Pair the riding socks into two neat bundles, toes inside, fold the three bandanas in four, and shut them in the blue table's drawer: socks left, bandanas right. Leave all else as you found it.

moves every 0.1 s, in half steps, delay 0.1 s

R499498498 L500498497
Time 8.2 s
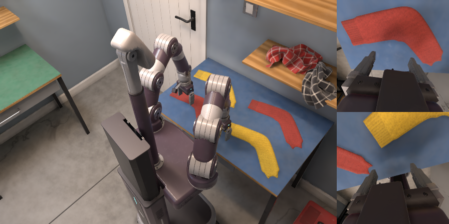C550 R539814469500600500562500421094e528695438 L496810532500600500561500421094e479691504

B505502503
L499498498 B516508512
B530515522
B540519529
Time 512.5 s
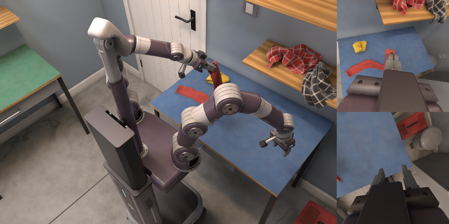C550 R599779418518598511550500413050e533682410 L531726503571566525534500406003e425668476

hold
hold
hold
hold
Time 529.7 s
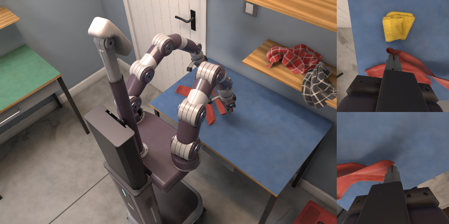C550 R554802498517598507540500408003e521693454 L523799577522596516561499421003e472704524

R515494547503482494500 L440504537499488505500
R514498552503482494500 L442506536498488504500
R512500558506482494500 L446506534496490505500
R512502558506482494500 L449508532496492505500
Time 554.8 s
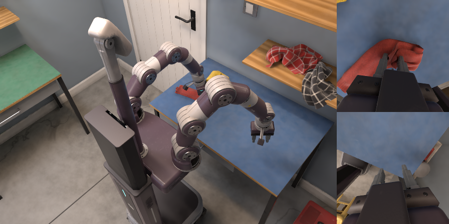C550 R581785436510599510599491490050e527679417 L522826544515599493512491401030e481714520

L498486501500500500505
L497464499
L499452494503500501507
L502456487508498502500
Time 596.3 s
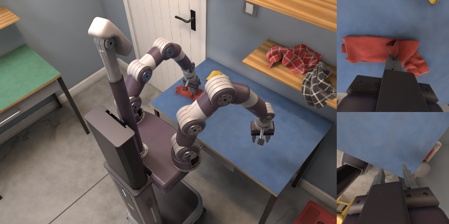C550 R581785436510599510599491490050e527679417 L510820554513599505579493439004e473707521

L510472478502520503500
L512478477504518502500
L509484483503514501500
L506490487501510502500
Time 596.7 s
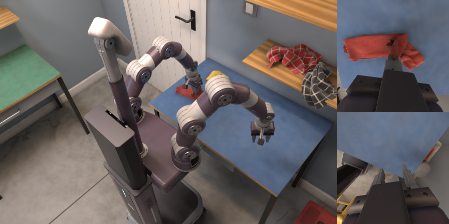C550 R581785436510599510599491490050e527679417 L513815550511599506569496428004e474704517

hold
L499496498500502500500
hold
hold
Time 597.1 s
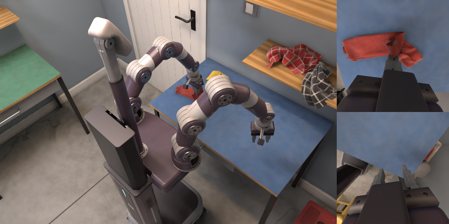C550 R581785436510599510599491490050e527679417 L514814549511599505567497426004e474703516

L504494491500508500500
L510490481503516501500
L514490469504522502500
L519494461504526502500
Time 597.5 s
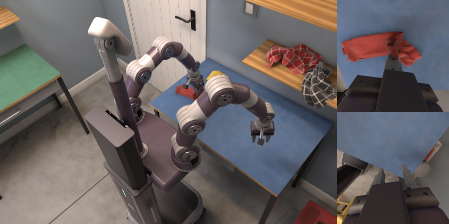C550 R581785436510599510599491490050e527679417 L515813546511599506561498421004e475702513

L523502459505530504500
L523508459505530504500
L520518463505530504500
L516526468504530502500
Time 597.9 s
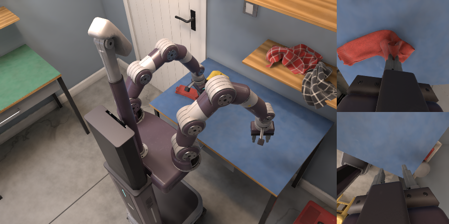C550 R581785436510599510599491490050e527679417 L520814537509599507543503410004e480703508

L511532475502528503500
L506532483504524502500
L504526491503518501500
L501516495503512501500
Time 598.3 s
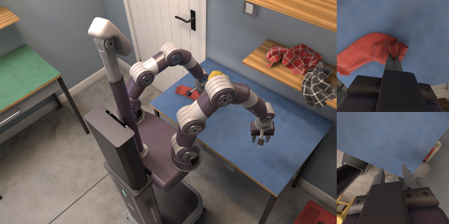C550 R581785436510599510599491490050e527679417 L523821533507599508524506403004e484708507

L498508497501508502500
hold
L498498501
hold
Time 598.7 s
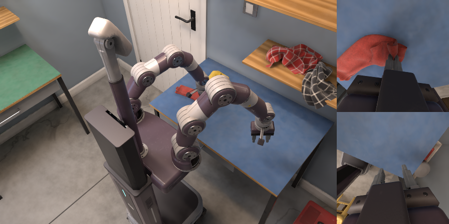C550 R581785436510599510599491490050e527679417 L523823532507599508520507402004e484709507

hold
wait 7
L499498494502500499514
L500498488502500499522
L501498486
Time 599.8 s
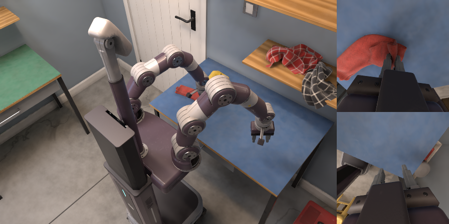C550 R581785436510599510599491490050e527679417 L524823531507599509520507402026e484709506

Re500502500 L502498483e509494495
L502498476
L503500473
L502500483
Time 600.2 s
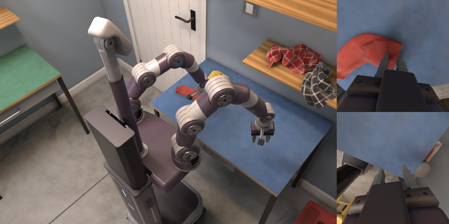C550 R581785436510599510599491490050e527679417 L525823526507599509520507402026e486708504

L499498494
hold
hold
hold
L497476499499500498504
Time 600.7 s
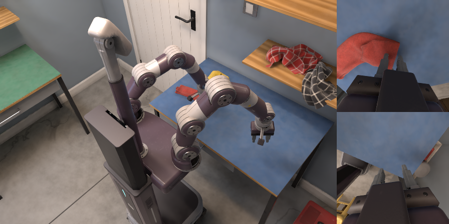C550 R581785436510599510599491490050e527679417 L525823526507599509520507402026e486708503

L497452499499498498509
L498444501498496501500
L495450503498494501503
L489468513496484498500
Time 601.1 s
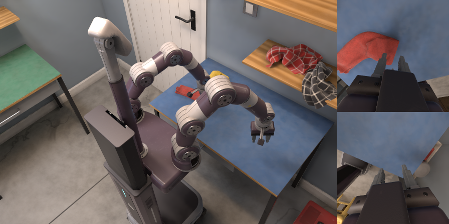C550 R581785436510599510599491490050e527679417 L525812526507599508523506403038e482701502

L481484527494474497500
L468492541494470497500
L459494553494470497504
L453496562494470497500
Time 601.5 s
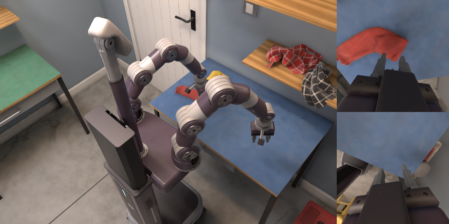C550 R581785436510599510599491490050e527679417 L519810534509599505543501410042e477699507

L448496567494472497500
L444496567494472497500
L445498564495470496504
L444500560495472496500
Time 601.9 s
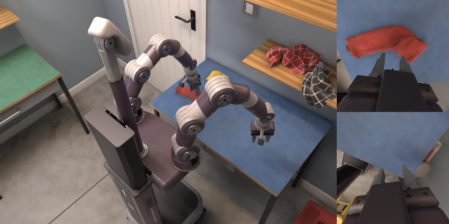C550 R581785436510599510599491490050e527679417 L507810549511599502561495421046e470698517

L443502558496474498500
L440506560499476498500
L437512559499476498503
L442516556499476498500
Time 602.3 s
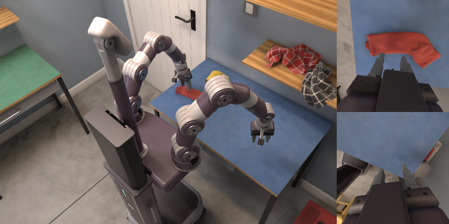C550 R581785436510599510599491490050e527679417 L494811561513599502575491434049e462700525

L448520550499476498500
L459526537499482498500
L472530528499490498500
L484532516500496500500
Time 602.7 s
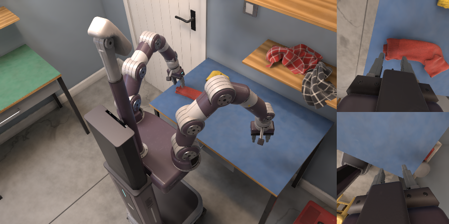C550 R581784436510599510599491490050e527679417 L485817570515599502583489445049e457705532

L491528508
L496516500
hold
hold
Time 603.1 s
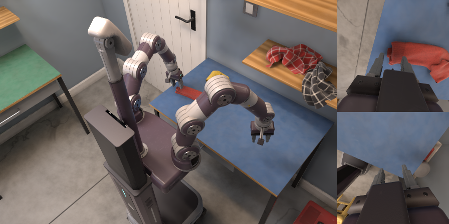C550 R581784436510599510599491490050e527679417 L484821571514599502583489446049e458708534

hold
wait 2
L499510498502498499503
L499520498502498499505
L499524498
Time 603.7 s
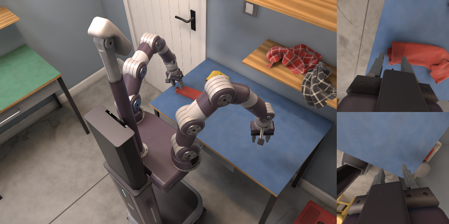C550 R581784436510599510599491490050e527679417 L484823571515599503584489446054e458710534

L502522499
hold
L499502498
hold
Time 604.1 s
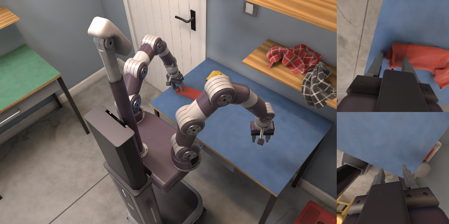C550 R581785436510599510599491490050e527679417 L485827571515599503584489446054e459712535

hold
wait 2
L499500498
hold
L499500498
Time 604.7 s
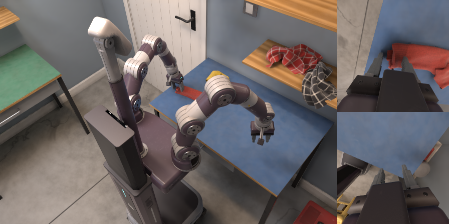C550 R581785436510599510599491490050e527679417 L485827571515599503584489446054e459712535

L499500498
L499502498
hold
hold
